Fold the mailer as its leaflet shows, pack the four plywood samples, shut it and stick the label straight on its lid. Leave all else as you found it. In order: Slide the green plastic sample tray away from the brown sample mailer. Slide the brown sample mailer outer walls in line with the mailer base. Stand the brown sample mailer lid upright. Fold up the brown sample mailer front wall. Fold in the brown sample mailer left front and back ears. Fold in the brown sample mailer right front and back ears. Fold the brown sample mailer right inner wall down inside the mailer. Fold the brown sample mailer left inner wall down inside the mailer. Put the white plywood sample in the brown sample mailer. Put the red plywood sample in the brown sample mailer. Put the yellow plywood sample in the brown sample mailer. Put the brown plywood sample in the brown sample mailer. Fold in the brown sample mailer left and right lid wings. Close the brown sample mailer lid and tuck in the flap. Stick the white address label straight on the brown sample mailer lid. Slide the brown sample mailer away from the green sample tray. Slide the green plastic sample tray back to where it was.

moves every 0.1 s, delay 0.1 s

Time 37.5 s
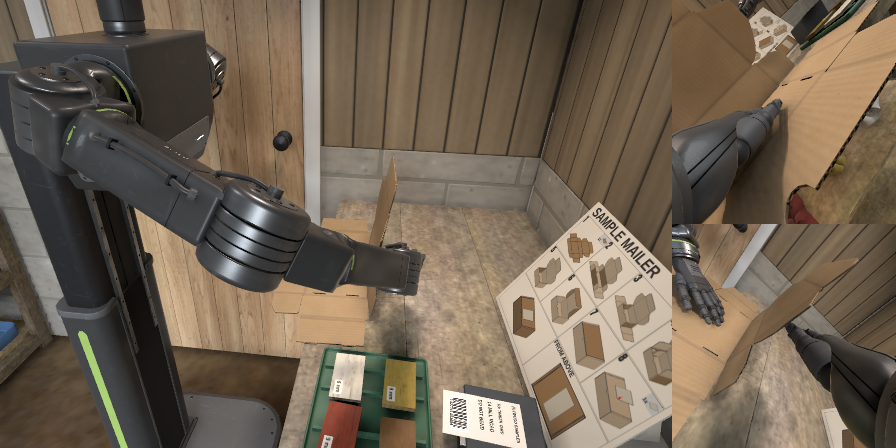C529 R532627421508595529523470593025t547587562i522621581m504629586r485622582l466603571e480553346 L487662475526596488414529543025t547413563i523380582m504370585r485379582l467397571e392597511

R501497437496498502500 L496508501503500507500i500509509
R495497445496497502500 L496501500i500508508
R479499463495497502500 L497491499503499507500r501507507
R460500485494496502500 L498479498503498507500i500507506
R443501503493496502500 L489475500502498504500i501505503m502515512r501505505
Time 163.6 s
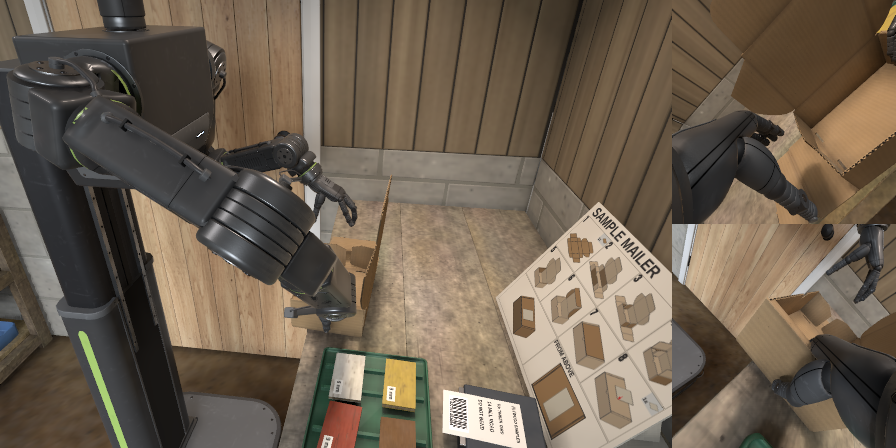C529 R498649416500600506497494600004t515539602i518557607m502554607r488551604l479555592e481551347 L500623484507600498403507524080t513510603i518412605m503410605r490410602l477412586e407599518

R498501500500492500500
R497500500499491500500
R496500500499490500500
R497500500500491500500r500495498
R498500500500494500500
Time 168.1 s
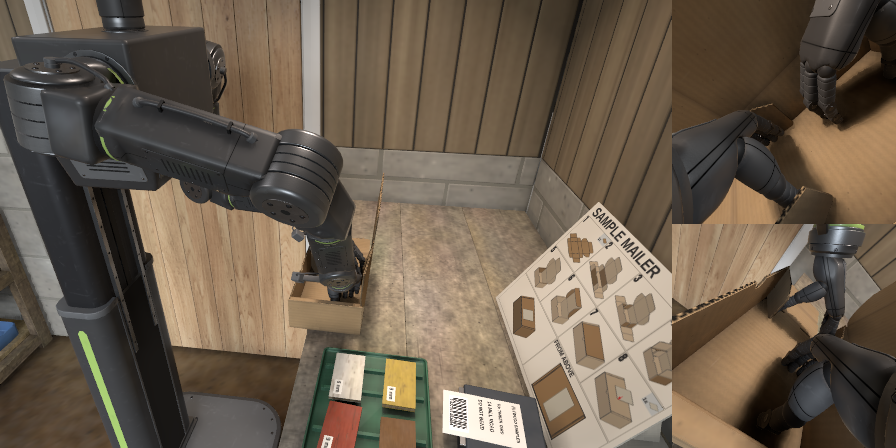C529 R504650436501600501518499598062t513502604i517577605m504575605r489577602l477578591e489547369 L505648463500600500401500515080t512510603i518412605m503412606r490410602l477412586e416606503

L492500494m501496499e497498504
Rm500507501 L483500500t502502500
Rm500504501 L478500504m501496499
Rt500506500i500496500m500500501 L481500504m501497499
Rt500513500i499493500m500497500 L491499506m500499500
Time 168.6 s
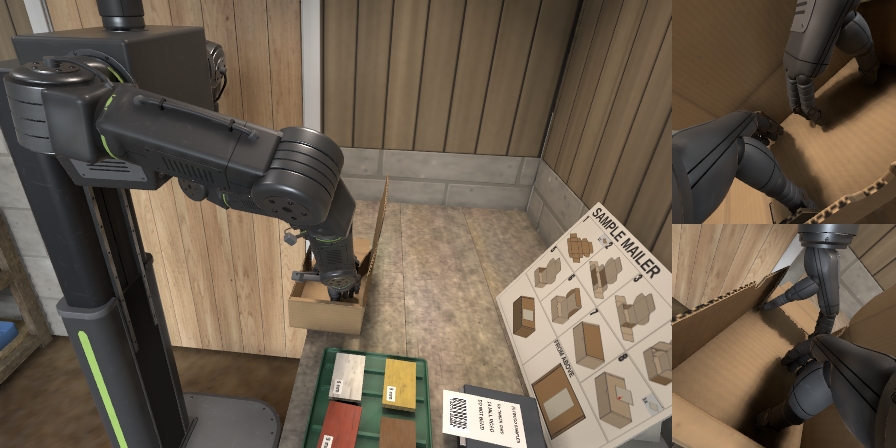C529 R503650436500600500518500598061t513502605i518577605m503576605r489577602l477578591e490547370 L500648461500600500401500514080t514508604i518411604m504409605r490410602l477412586e415605504

Rt501518499i499490500m500496500 L503497519500502500500t500506498m500501500
Rt501516499i500492500 L511493536500504500500t499509497
Rt501512500i500495500m500497500 L517490548500506500500t498509497
Rt500508500i500497500m500499500 L518489550500506500500t499507497
Rt500505500i500499500 L515491538500505500500t499502499i500499499
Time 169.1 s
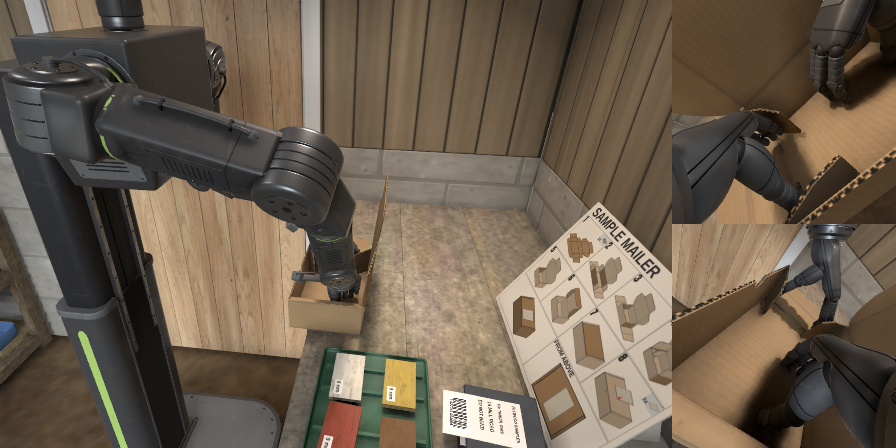C529 R503650436500600500518500598057t512504605i517574605m503575605r489577602l477578591e490547370 L503646473500600500402500519080t513512603i518411604m504410605r490410602l477412586e414602514

Rt500504500 L509494524t499498501i500500501
Rt500503501i500501501m500501501
Rt500502501 L501499503t500497501
Rt500501500
Ri500502500m500502500
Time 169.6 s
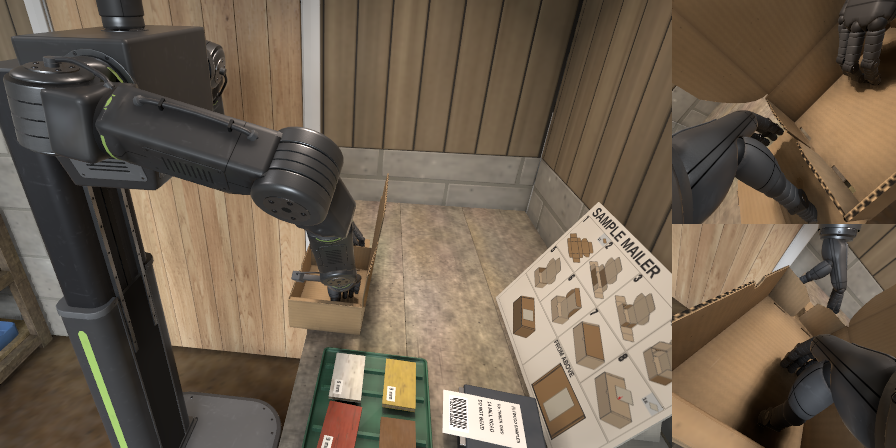C529 R503650436500600500518500598057t512504605i517573606m503574605r489577602l477578591e490547370 L505644482500600500403500522080t512511603i518411604m504410605r490410602l477412586e417598524

hold
hold
Rt500499500 L484502519494507489500t500496501m500503500r500502500l500502501
L469504538488513477500t500490501i500506501m500508500r500508500l500506503
L456505552483518468500t500488501i500509501m500511500r500512500l500509504
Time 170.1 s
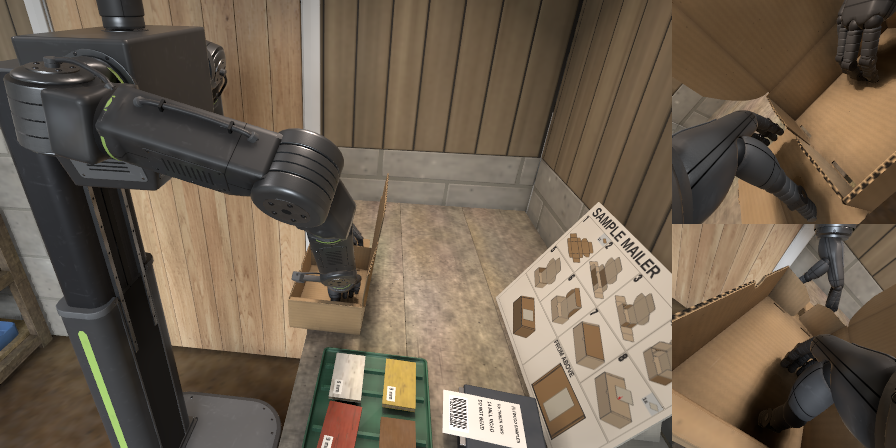C529 R503650436500600501518499598058t513504604i517574605m503575605r489577602l477578591e490547369 L503644484506600497404507526080t513509603i518411604m504411605r490412602l477414587e415597525

Ri500502500 L453505556482519466500i500508501m500506501l500505502
L454506556481519465500i500506500m500506500l499502501
L457507555482518466500t500487499i500519500m500513501r500516500l499505501
L462513549484517470500t500492498i500512500m500512500r500510500l499507501
L468519540487514476500t500500499i500501500m500503500r500501500l500501500
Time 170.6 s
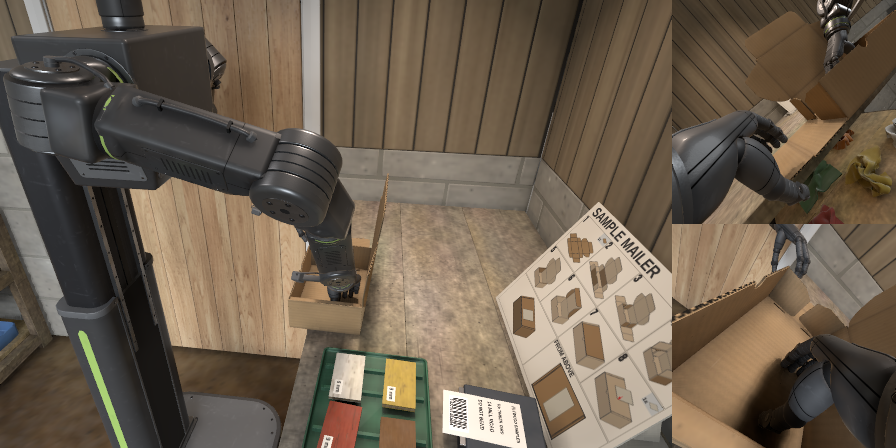C529 R503650436500600501518499598058t512503604i517573605m503575605r489577602l477578591e489547369 L485646506549580466431560541050t513492605i518430605m504427606r490430603l477426592e402571548

L480526524492509485500t500508500i500490500m500494500r500490500l500494498
L490529510m500493500
L498522501499502499500l500496499
Li500499500
hold
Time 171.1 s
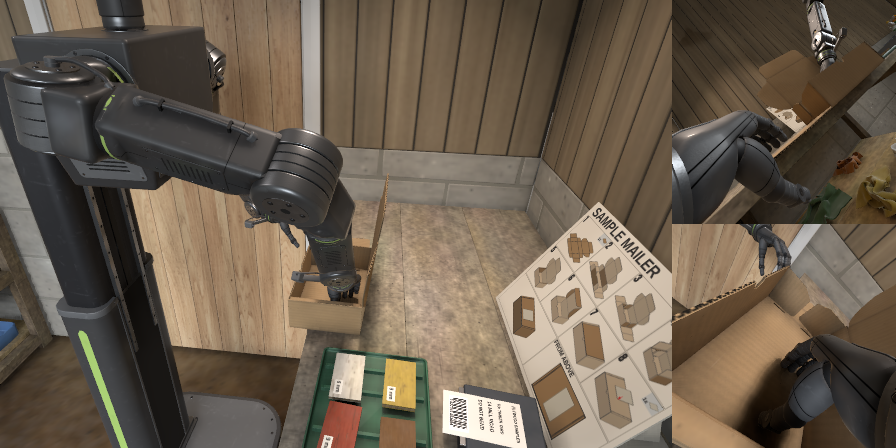C529 R503650436500600501518499598058t512503604i517573605m503575605r489577602l477578591e489547369 L478655514558566454448575541061t513497605i518423605m504424606r490423602l477422590e408579544

hold
hold
L501514499500499500500
L504527498
L512528496
L520517495
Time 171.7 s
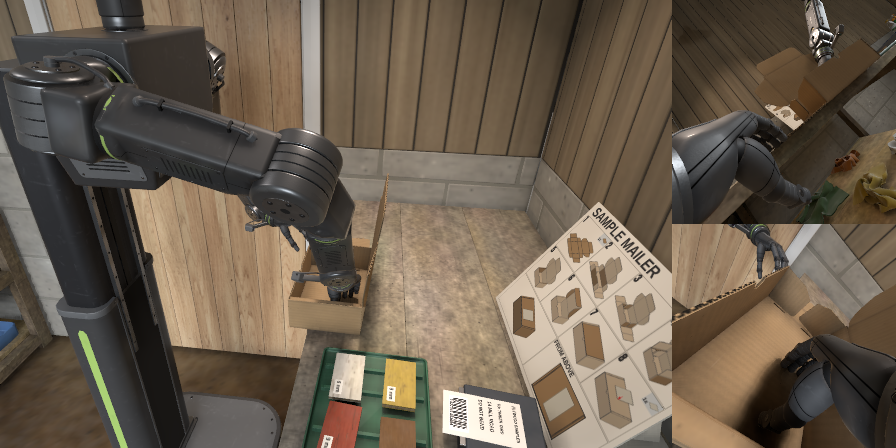C529 R503650436500600501518499598058t512503604i517573605m503575605r489577602l477578591e489547369 L478660514559567454448575541061t513498605i518423605m504424606r490423602l477422590e410583541

L524504495
L523495496
L518482498502501501500
L513469500502503502500
L513458497503506503500
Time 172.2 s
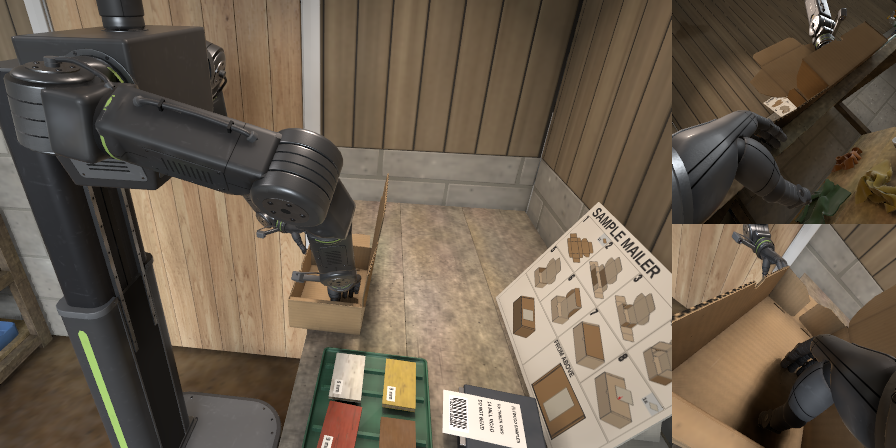C529 R503650436500600501518499598058t512503604i517573605m503575605r489577602l477578591e489547369 L487662513558567454447574541061t513498605i518423605m504424606r490423602l477422590e416587539

L515451492503508504500
L515448485503508504500m499498499
L511449478504509504500m499498499
L507452472505511504500
L505455466506513505500
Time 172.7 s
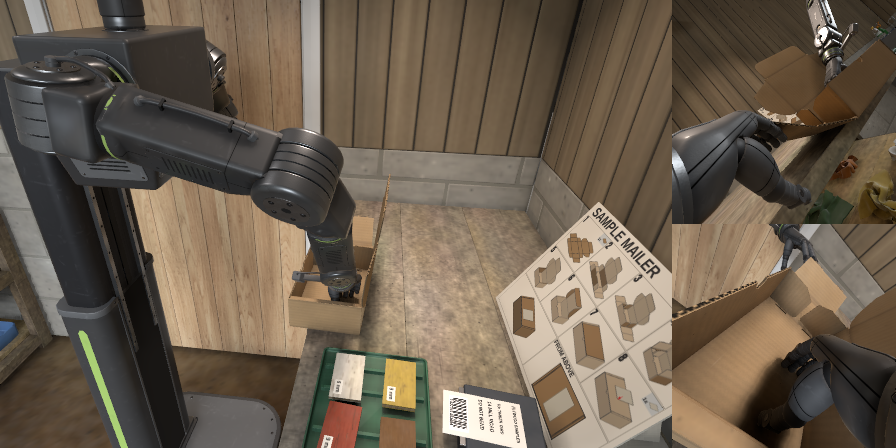C529 R504650436500600501518499598059t513503604i516574605m503576605r489577602l477578591e490547369 L493642509549573452448569551061t513498605i518424606m503423605r490423602l477422590e416569553

L504460460507515506500m500501501
L504466455508515507500
L504473453509516507500
L505480455509515506500i500498500
L505488462509515505500
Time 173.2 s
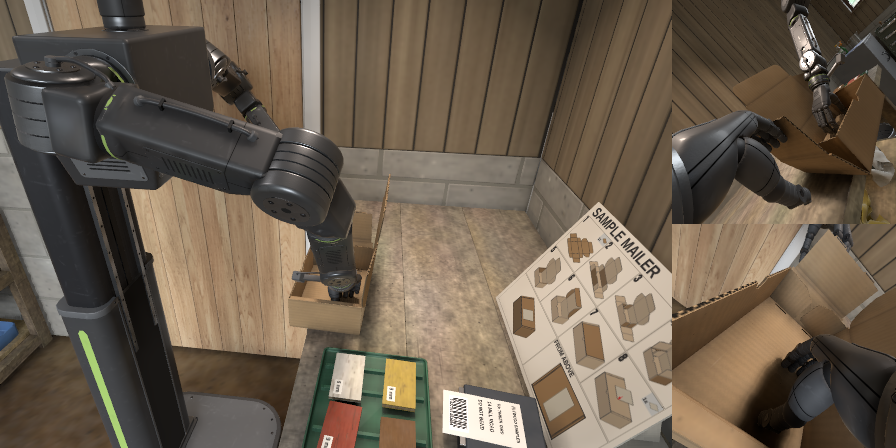C529 R504650436500600500518499598059t513503604i516574605m503576605r489577602l477578591e490547369 L495626492531582452454557568061t513498605i517425606m503423606r490423602l477422590e428554561

L506494471509514504500
L507498478509514503500i501498499
L508502482509513503500
L508505484509513503500
L509508485510512503500i501496500
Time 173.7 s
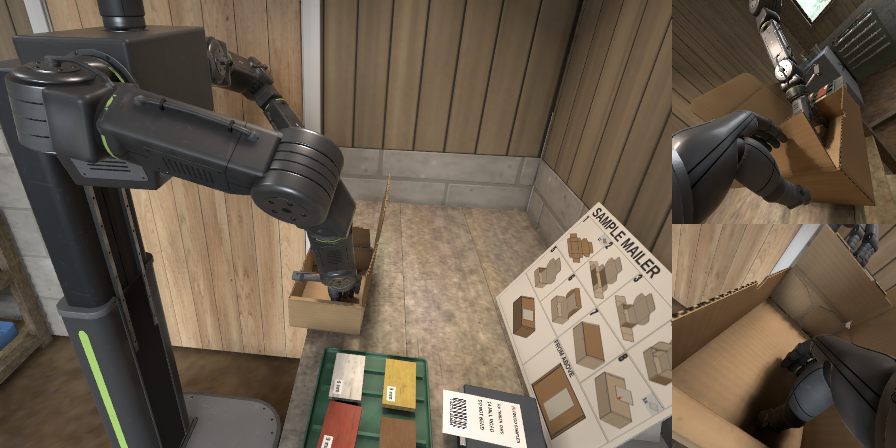C529 R504650436500600500518499598059t513503604i516574605m503576605r489577602l477578591e490547369 L497624480516590459467544584061t513498605i518425605m503424606r490423602l477422590e442552560

L509511485510512502500
L508513486509511500500
L507516487508510499500i500498500
L507517488507509498500i499499500
L508517490506510498500
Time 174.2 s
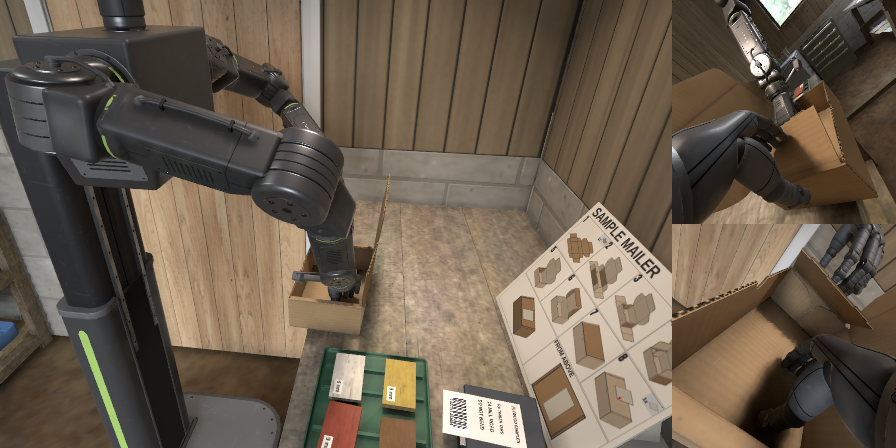C529 R504650436500600500518500598059t513503604i516574605m503576605r489577602l477578591e490547369 L501629474507595469482532593062t513498605i519422605m503424606r490423602l477422590e453556555

L509514491505512498500
L510511493503514498500i500502500m500499500
L511509493503515499500i500502500
L509507495502512499500
L506505496502508500500
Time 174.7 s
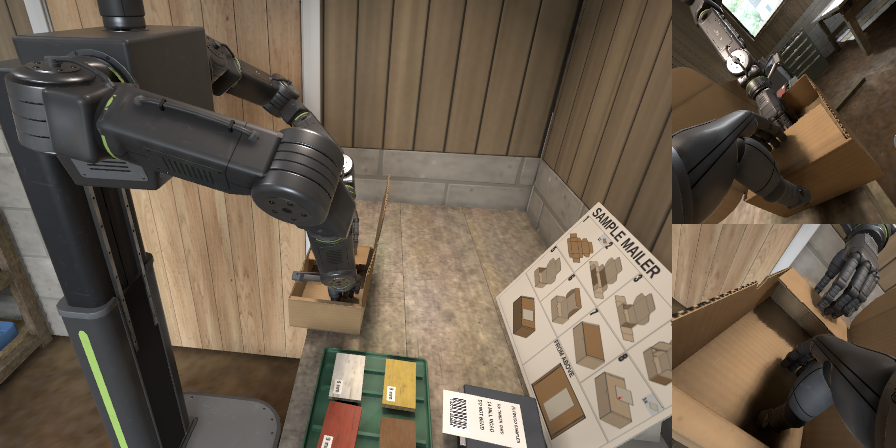C529 R504650436500600500518500598059t513503604i516574605m503576605r489577602l477578591e490547369 L505635471505596474500526597062t513498605i518423605m504423605r490423602l477422590e461561549

L503502498501504500500
hold
hold
hold
L497503497503500499500t500496500i500506500m500505500r500504500l500507501
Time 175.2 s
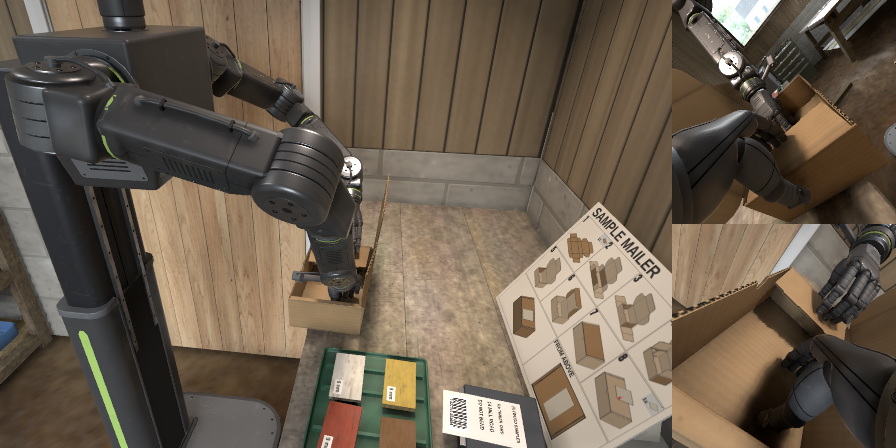C529 R504650436500600500518500598059t513503604i516574605m503576605r489577602l477578591e490547369 L507636470503597475508525597062t513498605i518423605m504423605r490423602l477422590e463563547

L494506495506500499500
L493508495509500499500i500506500m500505500r500504500
L494508495511501500500t500496500i500504500m500505500r500504500
L496509496514502501500r500504500
L498509497516503501500t500494500i500504500m500501500r500505500l500502500
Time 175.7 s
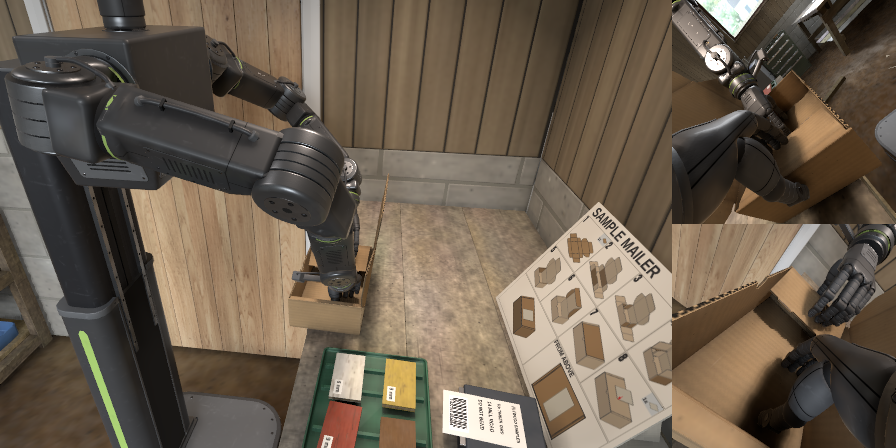C529 R504650436500600500518500598059t513503604i516574605m503576605r489577602l477578591e490547370 L505638469503599484508516598053t513494605i518429605m503427605r490427602l477429591e465562546

L499507498512502501500t500493500r500505500l500503500
Lt501492500i500504500m500501500r500505500l500504500
Lt501492500i500504500m500503500l500504500
Lr500501500
Lt501491499i500504500m500503500r500501499l500502500
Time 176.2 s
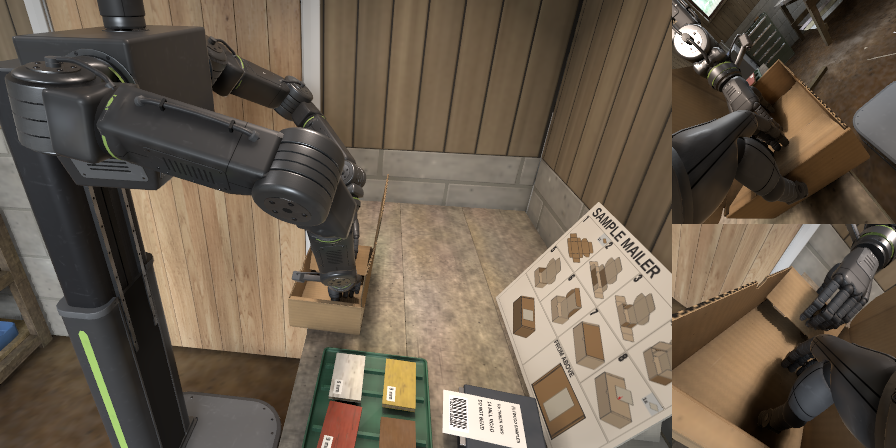C529 R504650436500600500518500598059t513503604i516574605m503576605r489577602l477578591e490547370 L504641469501600498510502599048t513492605i517433605m503430605r490434603l477433591e470561544

Lt501489499i500505500r500502499
Lt501488499i500506500m500503500l500501500
L500501500501501501500t501486498i500507499m500504499l500502500
L500502501t501484498i500507499m500504499
L501502502501502501500t502483498i500508499m500504500r500501500l500503500
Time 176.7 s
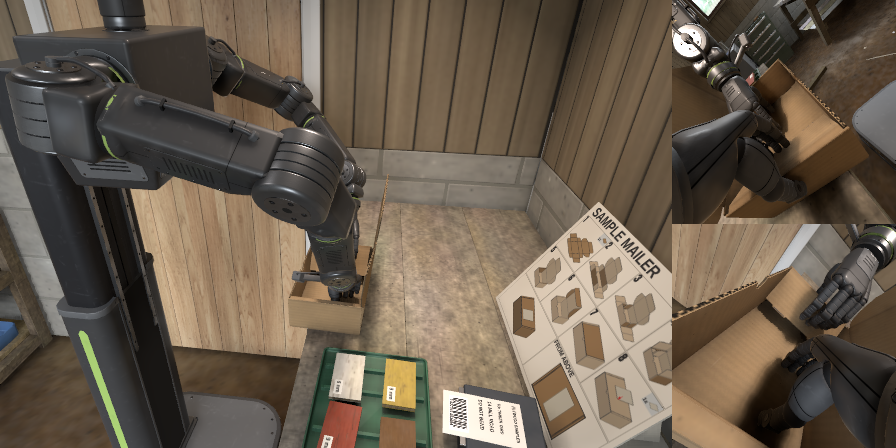C529 R504650436500600500518499598059t513503604i516574605m503576605r489577602l477578591e490547369 L504641470501600499511501599043t513490604i517435605m503433605r490436602l477435591e470561544

L501502502501501501500t502482498i500508499m500504500
L500503502t502482497i500509499m500505500r500501500l500503500
L500503501t501482496i500510498m500505499r500502500l500503500
L500504501t501481496i500511498m500505499l500503500
L500503501t501481495i500511498m500505499l500503500
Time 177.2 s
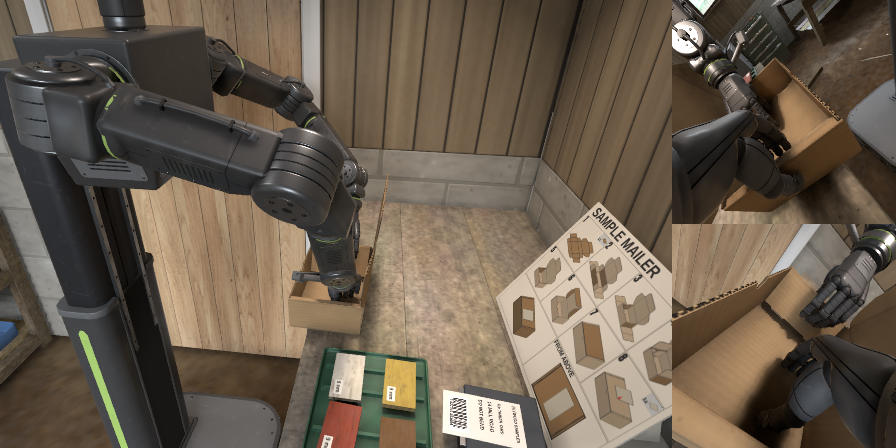C529 R504650436500600500518499598059t513503604i516574605m503576605r489577602l477578591e490547369 L505641471500600500512500599030t513483604i518441605m503439605r490437602l477439591e470561543

L500503501t502480495i499510498m500504499r500502500l500503500
L500503501t502480494i499510497m500504499l500503500
L500503500t502479494i499510497m500504499r500502500l500503500
L500503500t502480494i500511497m500504500r500502500l500503500
L499503499t502480493r500502500
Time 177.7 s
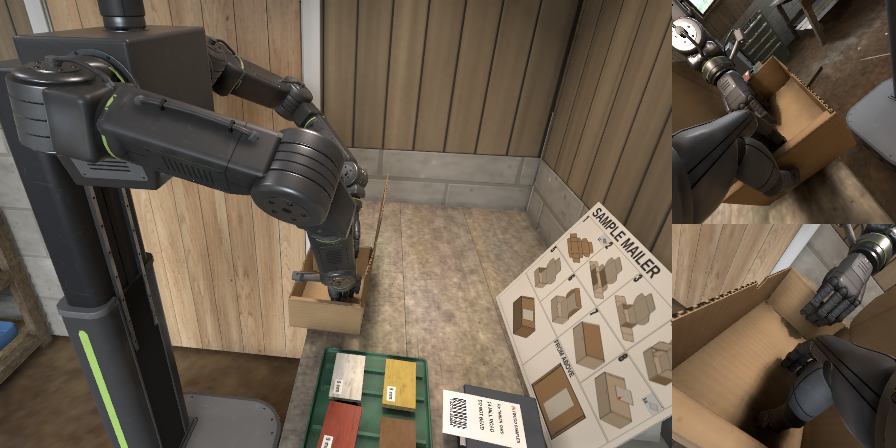C529 R504650436500600501518499598059t513503604i516574605m503576605r489577602l477578591e490547369 L505642473500600501512500599016t513475603i517447604m503445603r490440602l477444591e470561544

L499504500t502478492i500512496m500504499r500502500l500503500
L500505500t502477491i499514495m500505498r500502500
L500505501t503476491i499515495m500506498r500502500
L500505501497501501500r500503500
L500504502493500501500t503475490i500516494m501506498
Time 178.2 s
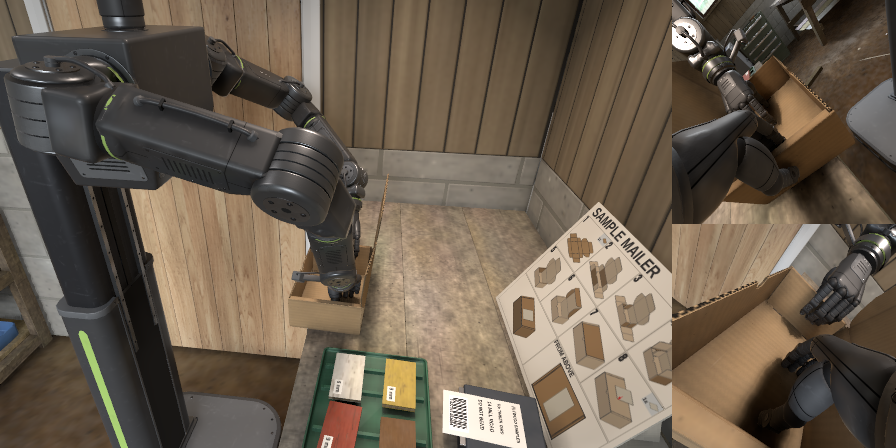C529 R504650436500600500518500598059t512503604i516574605m503576605r489577602l477578591e490547369 L505643473500600500512500599014t513474603i517447604m503446603r490443602l477448591e469561544

L500504502490500502500t503474489m501507498r500503500
L500504503489500502500i500517493r500503499l500501500
L500504503490500502500t503474488i499518493m500508497r500504499l500502500
L500503503490500501500
L500503502493499501500t503474488i499519492m500509496l500503499
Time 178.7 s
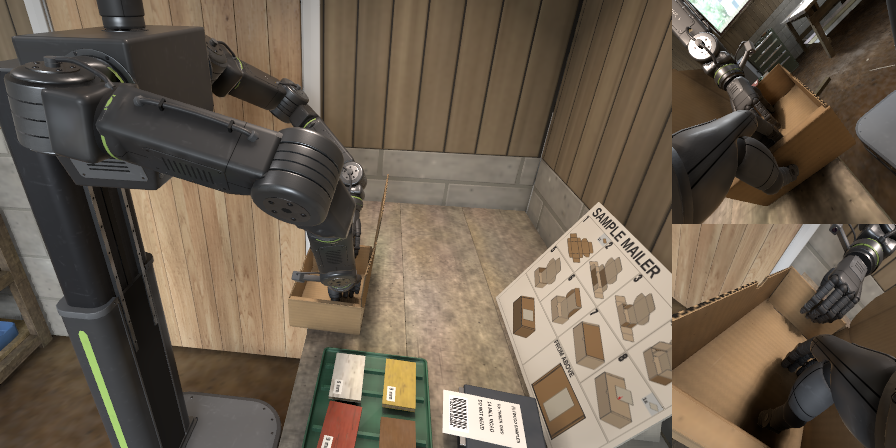C529 R504650436500600500518500598059t512503604i516574605m503576605r489577602l477578591e490547370 L505643474498599488513513598012t513472602i518447605m504446604r490445602l477447592e466563545

hold
Lt504474487i500519491r500504499l501504499
Lt504472486i499520491m501510496
Lr500503500l501504499
L499502498500500500500t503476489i499517493m500507498r500502500
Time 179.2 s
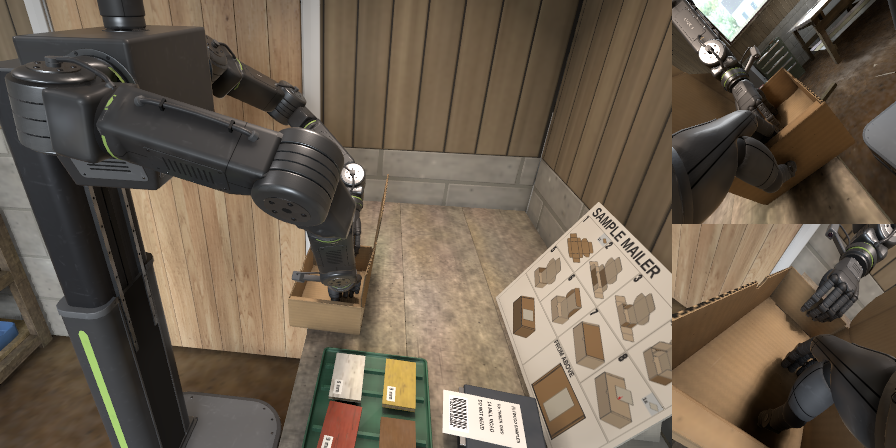C529 R504650436500600501518499598059t513503604i516574605m503576605r489577602l477578591e490547369 L505643475497598482512518598003t513468601i518452603m504450602r490449601l477448591e465565545

L499503497506500499500t503480491i501514494m500506498
L500505497512500498500t503483493i502512495m500505498l501503500
L500507496516500497500t503485495i502511496m500504499l501502500
L499509497516500497500t502487496i499509497m500503499
L499515498509499498500t501488496l500502500
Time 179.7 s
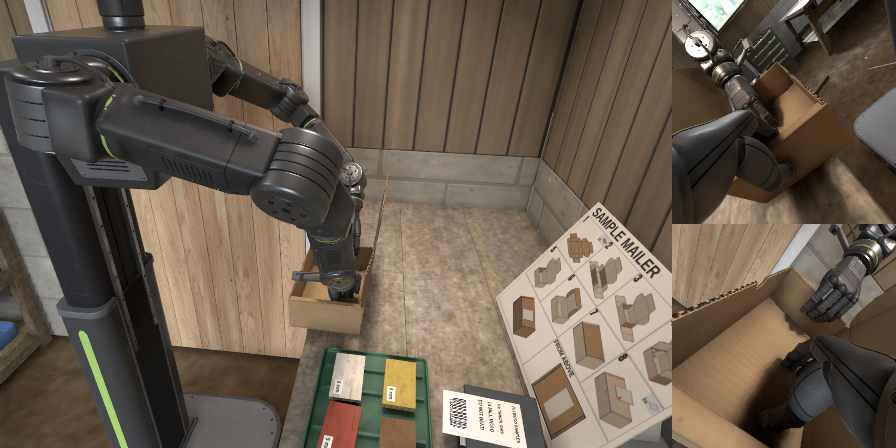C529 R504650436500600500518499598059t512503604i516574605m503576605r489577602l477578591e490547369 L505643475499600493513507599004t513469602i518453604m504451603r490450601l477449591e468563545

L500518499501499500500i499508497l499500500
L500519500496499501500t502488496m500502499
L500516501494500501500t502489496i500507497
hold
Lt502487496i500508497m500504499
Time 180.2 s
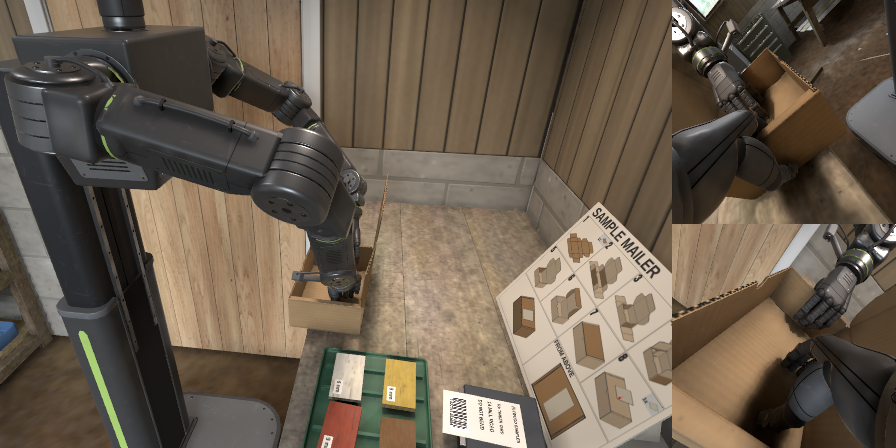C529 R504650436500600500518499598059t512503604i516574605m503576605r489577602l477578591e490547369 L505649475499600497512503599005t513470603i517453604m504451603r490450601l477450591e469565542

L499504500499500500500t502488496
Ll501501500
hold
R500500500500500500500
hold
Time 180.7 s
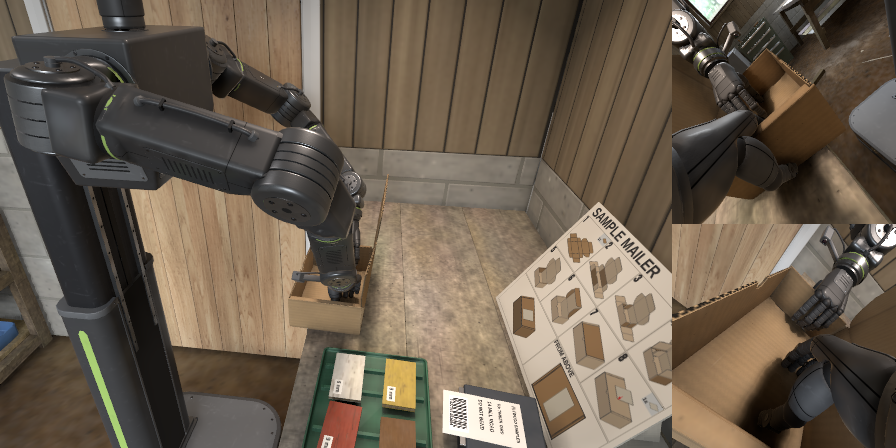C529 R504650436500600500518500598059t512503604i516574605m503576605r489577602l477578591e490547370 L505650475499600495512505599004t513470603i518453604m504452603r490450601l477450592e468566542

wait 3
L499502500t501492498i499505499m500503499
Rt500499500i500502500m500502500r500501500l500501499 Lt500498500i500501500m500501500
Rt500496500i500504500m500504500r500503500l500503499 L499501500t500501500i500499500m500499500r500499500l500499500
Rt500495500i500505500r500504500 L499497500t500501500m500498500r500498500l500498500
R498501498m500504501l500504498 L499479500t500502500i500498500m500498500r500497500l500497500
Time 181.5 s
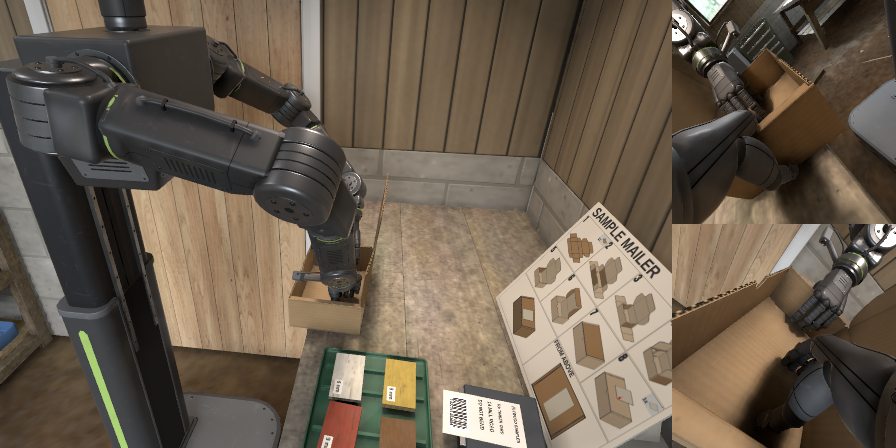C529 R504650436500600500518500598065t513501604i517578605m503578605r489579602l477579590e490547370 L505650475499600495512505599007t513471604i518451605m504451603r490450601l477449592e468566542

R497500498500501500500l500502499 L499458500499499500500t500502500i500498500m500497500r500497500l500497500
R496497500500507500500m500503501 L501444505496497501500t500508500i500491500m500493501r500493501l500491500
R497494504500516500500 L502442511491493503500t500513500i500486500m500487501r500489501l500489501
R497494508500528500500e504492513 L505447521484488505500t500518501i500482501m500483502r500486501l499482500
R498496511500538500500m500499500e502501512 L507455529479484507500t500518501i499482501m500482501r500484500l500484499
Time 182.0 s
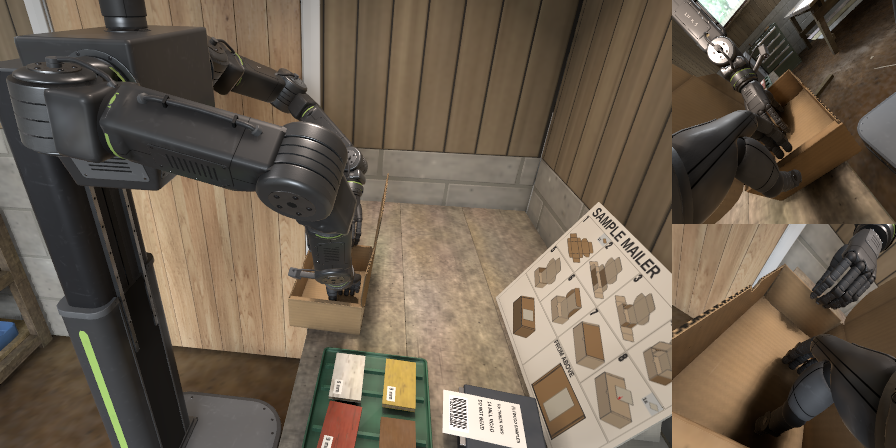C529 R503649436500600501529499596071t513498604i517580605m503581606r489581602l477580590e490545370 L506631477498599489507511599029t513481604i518440605m504440605r490440602l477438592e465557549

R497498511500544500500e498514505 L508467527480484506500r500487500
R497499510500545500500e492531495 L506479520486488504500t500507500
R497499510500546500500e487542492 L503489509492494502500l500499500
R497500509500545500500e481553493
R500500509500545500500e477557499 L500499499499499500500
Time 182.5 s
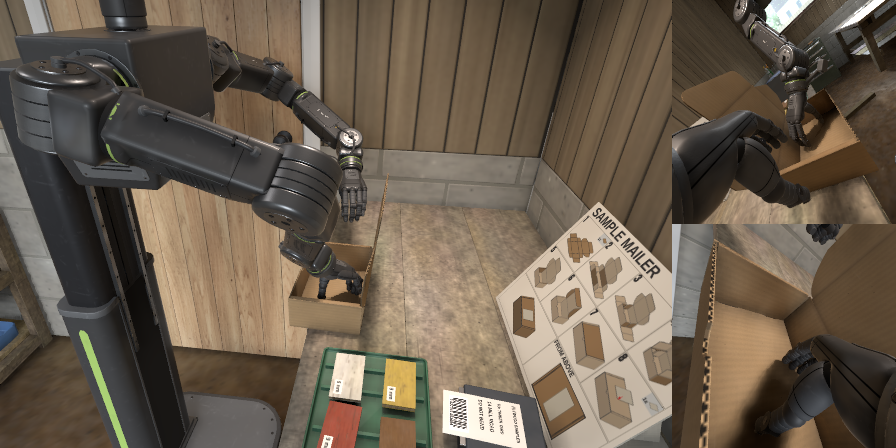C529 R503648442500600501582499558070t513498604i517580605m503581606r489581602l477580590e489552371 L508620485496594467489533594059t513497605i517425606m504425605r490424602l477424591e455551556

R503500508500544500500e474557506 Ll500499500
R508500507500543500500e478546517 L499500500
R513500506500540500500 Ll500499500
R518500504500529499500
R523500501500518499500
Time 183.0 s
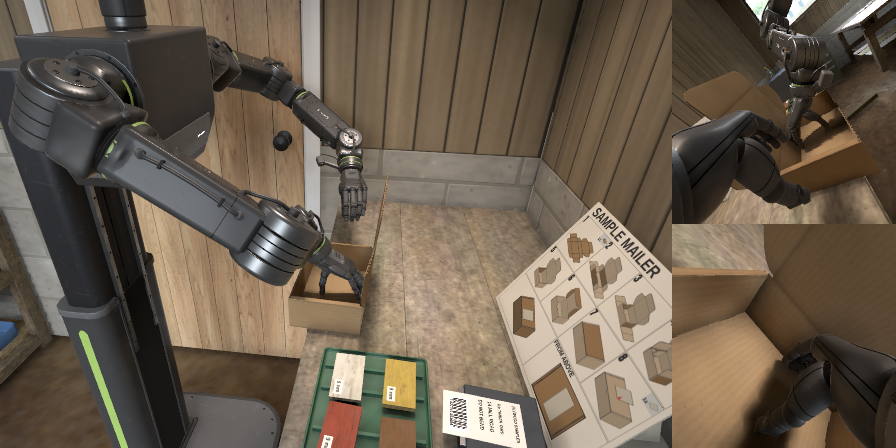C529 R506648446499600501600501498070t513498604i517581605m503580606r489581602l477580590e480573374 L508620485497594466488533594059t513497605i517425606m504425605r490424602l477423591e455551556

R529500498500506499500
R534499497500499499500
R537499496500495499500e507490505
R538499496500494499500e508489506
R535499497500493499500
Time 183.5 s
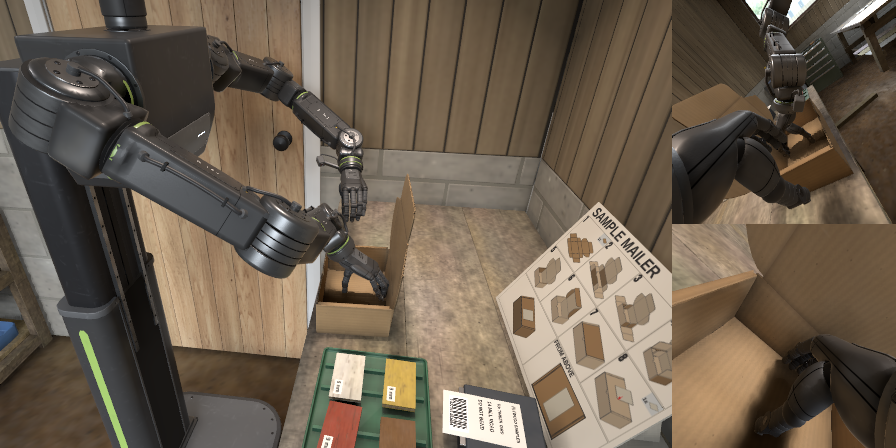C529 R520648446500600500600500492070t513498604i517581605m503580606r489581602l477580590e480573379 L508620485497594466488533594059t513497605i517425606m504425605r490424602l477423591e455551556

R530498498500494500500 L500499500
R520495498500495500500 L504496501499496503500
R509491498 L509493502497491506500
R496479498501498499500 L517489503495484511500
R486466496 L523487504494479514500
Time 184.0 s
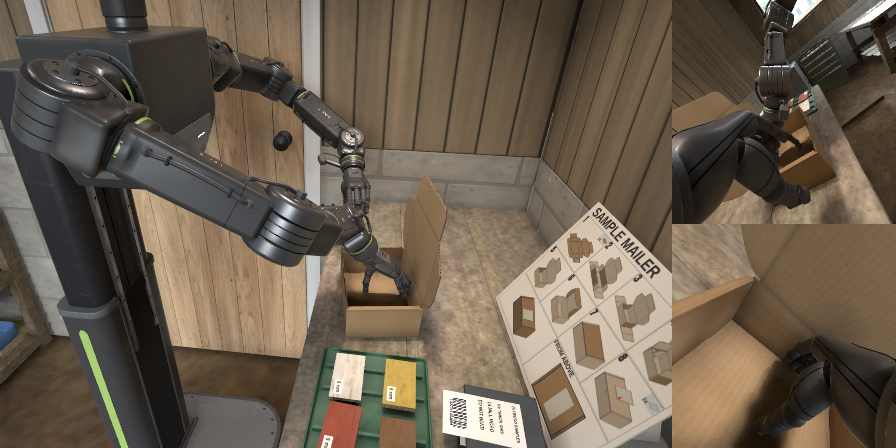C529 R530646446500600500600500499070t513498604i517581605m503580606r489581602l477580590e482570381 L510618486495593464481534592059t513497605i517425606m504425605r490424602l477423591e455551556

R484453490e511472474 L527485505493475516500
R484449481e511466469 L528485506493474516500
R484458464e505468459 L528484506493474516500
R482473447e494477446 L527484506493474516500
R480486432e483483436 L527484506493474516500
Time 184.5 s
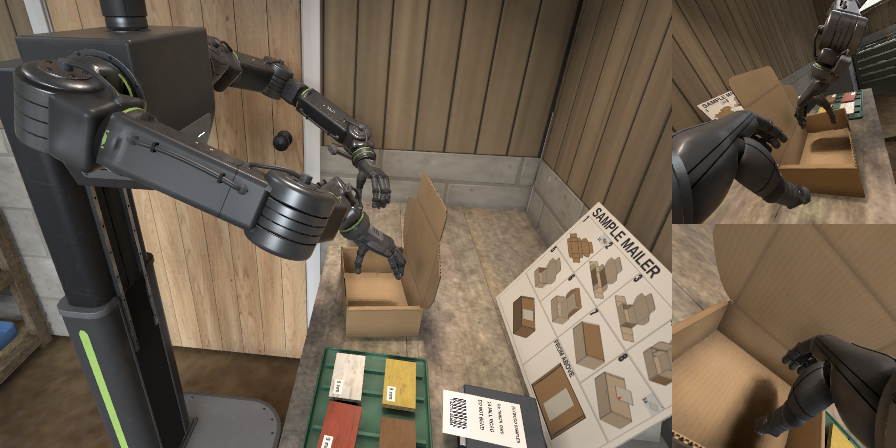C529 R524628438501600501600499500070t513498604i517581605m503580606r489581602l477580590e486559369 L522612489489586451441534573059t513497605i517425606m504425605r490424602l477423591e456550556

R478494425e475486434 L527484506493474516500
R476500422499502501500e468488435 L527484506493475516500
R474504423499503501500e462490439 L527485506493475517500
R471509425500505501500 L527485506493474517500
R469514428500507501500 L527484506493474516500
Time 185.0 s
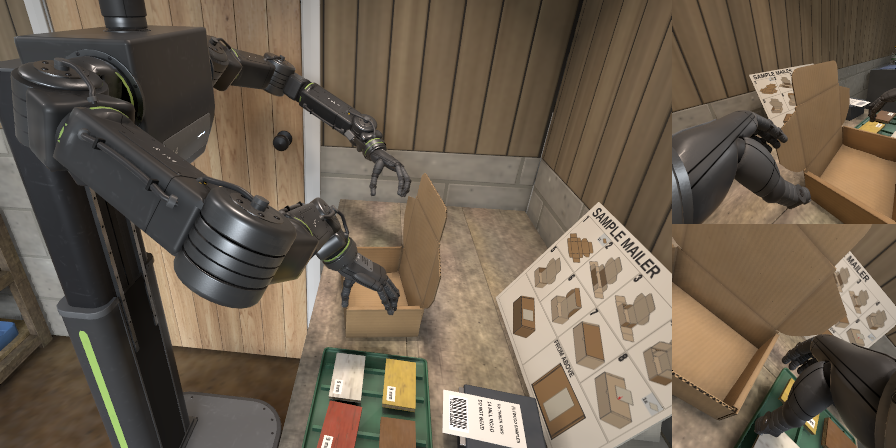C529 R516626405501600500600499498070t513498604i517581605m503580606r489581602l477580590e476553340 L535605492490577437411522541059t513497605i517425606m504425605r490424602l477423591e457548556

R470516435500508501500 L526484506493474516500
R473515445500508500500 L525484505494475515500
R482509464 L520487504495480513500
R491505482499503500500 L515491503496485509500
L508495503
